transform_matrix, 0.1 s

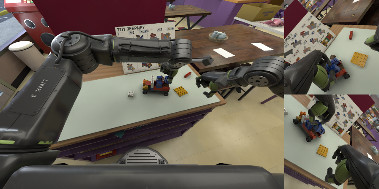R 402 -299 113, 0 -1 -100, 96 26 0, 19, tips 17 23 106, 17 71 107, 6 44 74, -10 40 66, -21 39 60. L 472 -146 129, -1 1 -100, -99 13 1, 4, tips 17 -33 106, 18 -59 108, 7 -45 62, -10 -43 56, -22 -41 51. Base. Head 0 52. Camera 96 -5 477, 62 0 -79, 0 -100 0
right matrix: -0.264 0.965 0.001 0.402 0.965 0.264 -0.008 -0.299 -0.008 -0.001 -1.000 0.113; gripper: 0.019; thumb: 0.017 0.023 0.106; index: 0.017 0.071 0.107; middle: 0.006 0.044 0.074; ring: -0.010 0.040 0.066; little: -0.021 0.039 0.060
left matrix: -0.133 -0.991 -0.011 0.472 -0.991 0.133 0.010 -0.146 -0.008 0.012 -1.000 0.129; gripper: 0.004; thumb: 0.017 -0.033 0.106; index: 0.018 -0.059 0.108; middle: 0.007 -0.045 0.062; ring: -0.010 -0.043 0.056; little: -0.022 -0.041 0.051
base: 0.000 0.000 0.000
head: 0.000 0.908

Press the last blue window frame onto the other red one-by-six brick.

right matrix: -0.264 0.964 0.000 0.402 0.964 0.264 -0.009 -0.298 -0.009 -0.002 -1.000 0.113; gripper: 0.020
left matrix: -0.111 -0.994 -0.005 0.472 -0.994 0.111 0.001 -0.147 -0.001 0.005 -1.000 0.104; gripper: 0.000; thumb: 0.018 -0.038 0.104; index: 0.019 -0.053 0.105; little: -0.021 -0.041 0.051
